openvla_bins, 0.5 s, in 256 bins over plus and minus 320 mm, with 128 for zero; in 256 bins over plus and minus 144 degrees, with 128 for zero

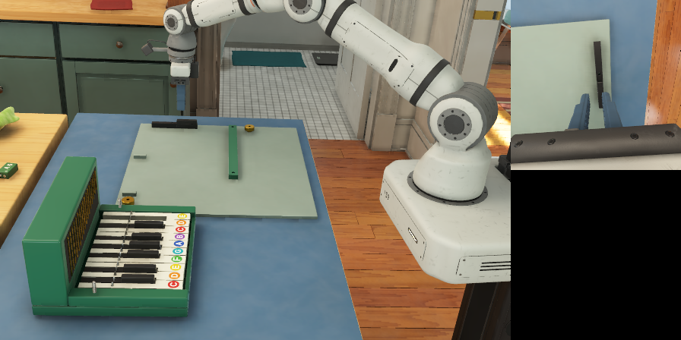R -197 -176 1611, -5 89 46, -6 -46 89, 18. Camera 1571, 5 -88 -47

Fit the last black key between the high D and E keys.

128 130 132 128 128 128 41
